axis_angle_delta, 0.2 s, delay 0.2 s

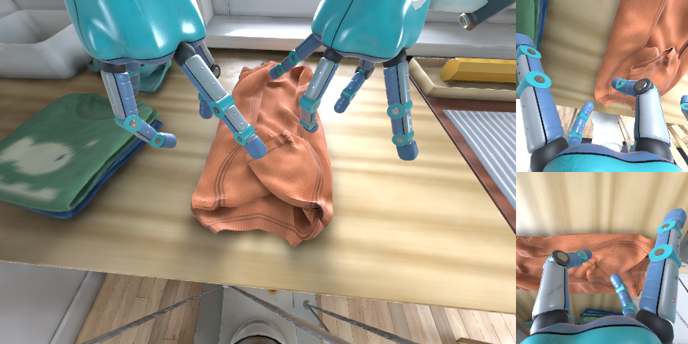R 336 -86 91, -2 4 -100, -66 75 4, 43, tips 0 -28 123, 93 0 111, 0 28 123, -95 0 110. L 309 79 100, -4 -4 -100, 82 -57 -1, 41, tips 0 27 123, 96 0 108, 0 -27 123, -96 0 109. Base. Head 0 56. Camera 148 0 240, 56 0 -83, 0 -100 0

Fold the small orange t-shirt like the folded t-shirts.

right position: -4.9 0.1 0.0; rotation: 0.02 0.04 1.00 14.0; gripper: 4.5; thumb: 0.0 -0.1 0.0; index: 0.3 0.0 -0.3; middle: 0.0 0.1 0.0; ring: -0.1 0.0 -0.1
left position: -2.5 -0.3 -1.0; rotation: 0.07 0.09 0.99 5.7; gripper: 4.3; thumb: 0.0 0.1 0.0; index: -0.1 0.0 0.0; middle: 0.0 -0.2 0.0; ring: 0.0 0.0 0.0
